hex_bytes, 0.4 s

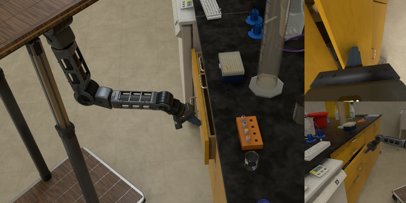R 80 1455 1256, 65 76 5, -76 65 -6, 0. Camera 2118, -7 72 69, 100 9 0

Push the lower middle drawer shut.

81367394980D7FE802FED
